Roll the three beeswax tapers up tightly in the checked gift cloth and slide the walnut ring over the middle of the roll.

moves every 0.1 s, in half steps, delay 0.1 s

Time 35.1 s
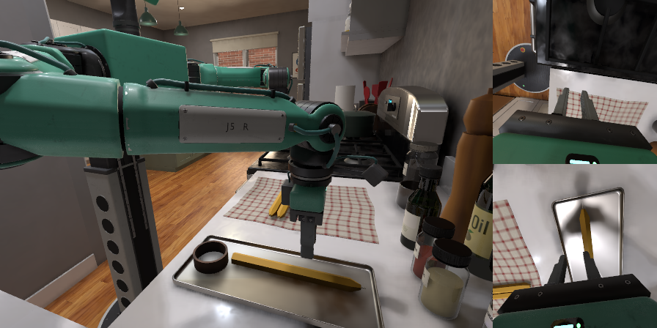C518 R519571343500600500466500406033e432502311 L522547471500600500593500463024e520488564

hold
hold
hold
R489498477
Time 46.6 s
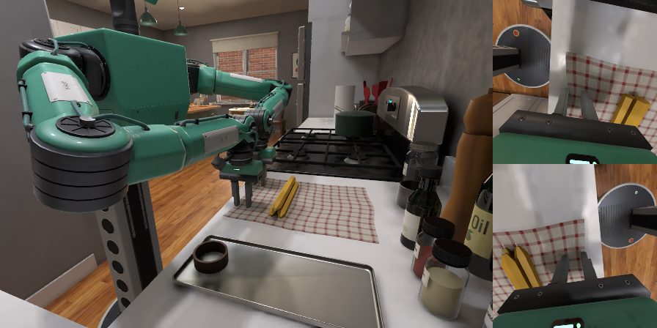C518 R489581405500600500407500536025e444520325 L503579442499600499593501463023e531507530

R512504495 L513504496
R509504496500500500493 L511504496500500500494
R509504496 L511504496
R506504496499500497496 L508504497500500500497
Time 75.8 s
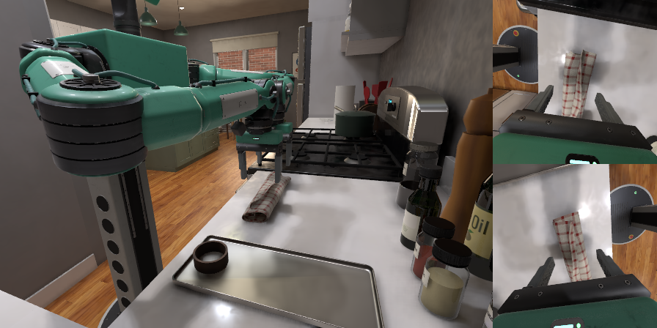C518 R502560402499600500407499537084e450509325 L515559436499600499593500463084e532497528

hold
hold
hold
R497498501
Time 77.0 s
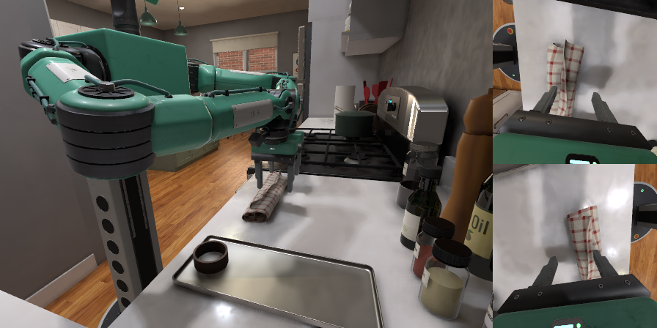C518 R512568399499600500407499536071e452511328 L524566430499600500593501463070e533499523

R496532503 L496530500
R480518508 L478518509
R472506511501500498509e494502495 L469506513501500498510
R467502512 L464502513
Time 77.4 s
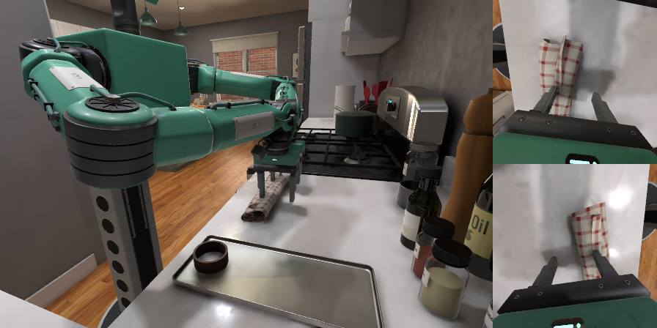C518 R511573400500600500407500536077e452514328 L521572430500600500593500463076e532503522

R467502512500500500515 L464502513500500500516
R470506512 L467504512
R474506512 L471506512
R483504507 L483504507
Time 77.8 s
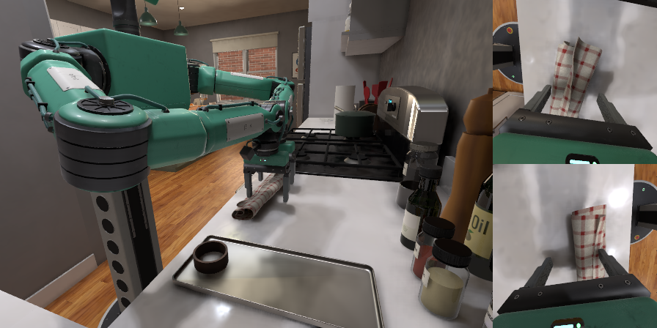C518 R505574402500600500407500536092e450515327 L515573433500600500593500463092e532504523

hold
hold
hold
L497498501
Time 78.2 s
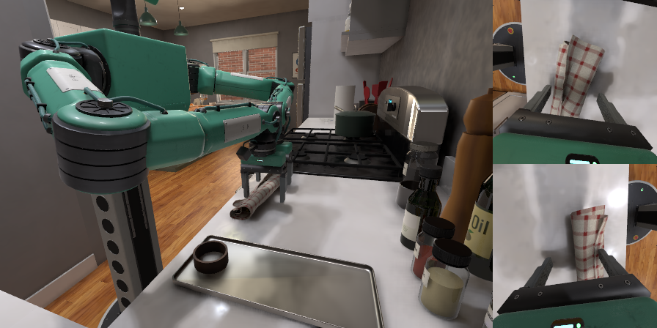C518 R504574403500600500407500536092e450515327 L514574433500600500593500463092e532505524

hold
R497500501
R492502503 L498496499502500505500
R485502504500500500494 L498494499504500511494e502494492
R481502506 L501498498504498513500
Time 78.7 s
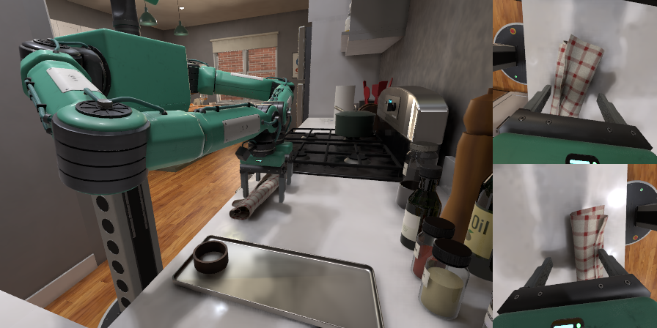C518 R503575403500600500407500536092e450515327 L514573433497600501593503463092e532505524

R483500507 L503502499505500512500
R486498506498500499494 L497506501505500512494
R486498506 L491508504504500509500
R487498504500500500494 L488504505502500501494
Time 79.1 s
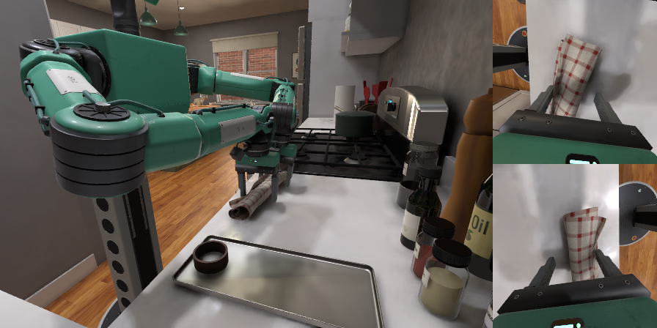C518 R500575404500600500407500536080e449516327 L514574433488599504592513463080e532505522

R489498504 L487498504496500494500
R489498504501500498494 L487496504495500488494
R491498504 L488494505495500488500
R491498504500500500494 L488494505496500487494
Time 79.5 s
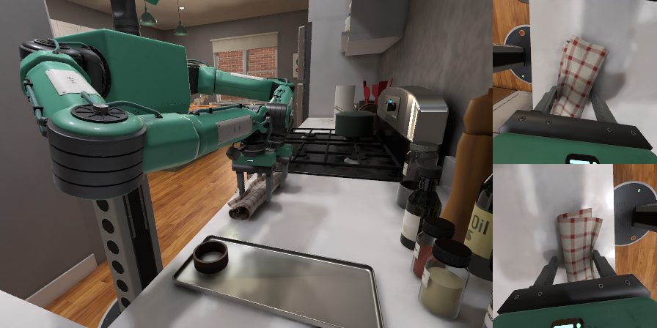C518 R497575405500600500407500536068e448517326 L512574434494600502593507463068e532505524

R492498503 L489496504495500488500
R492500503500500500494 L489498504497500492494
R493500501 L491498504
R495498502500500500494 L494498504500500500494
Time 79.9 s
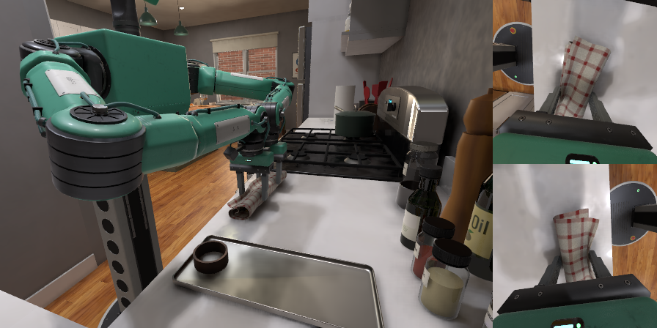C518 R496575406500600500407500536056e448517326 L510574435500600500593500463056e532505524

R497498501
R499498502500500500494 L497500501500500500494
hold
R497498501500500500494 L497498501500500500494
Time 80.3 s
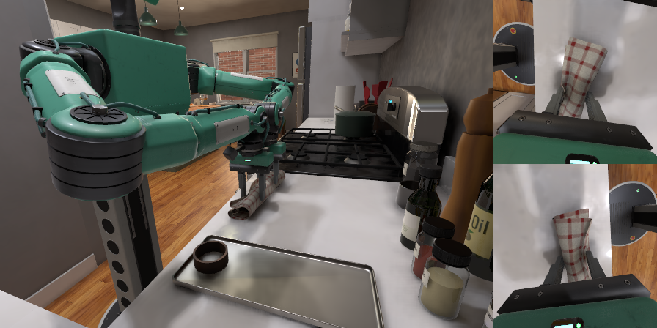C518 R496575406500600500407500536044e448517326 L510574435500600500593500463044e532505525

hold
R498500499500500500494 L500498500500500500494
hold
R498500499500500500494 L497500501500500500494
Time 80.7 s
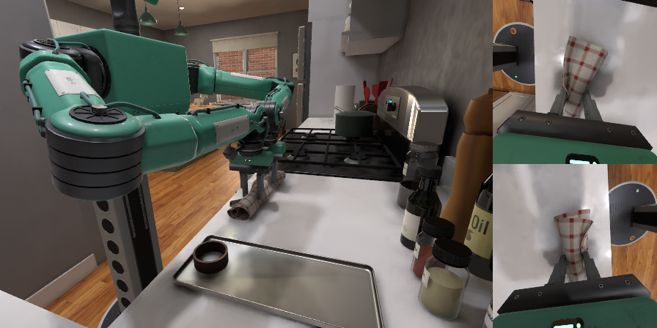C518 R496575406500600500407500536032e448517326 L510574435499600500593500463033e532505525

L497500501
R497502501500500500494 L497504501500500500494
hold
R497504501500500500494 L497504501500500500494
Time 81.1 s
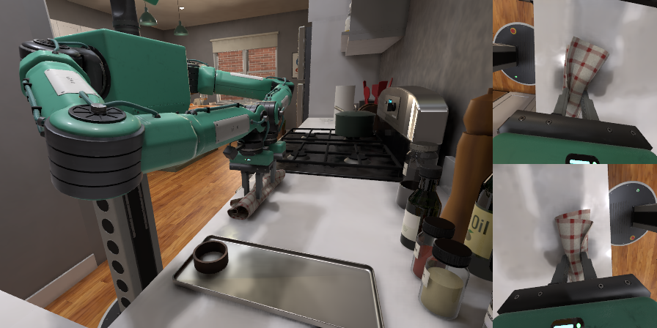C518 R496574406500600500407500537025e448517326 L510573435500600500593500463025e532505525

hold
R497504501500500500494 L500504500500498500494
hold
hold
R500498500
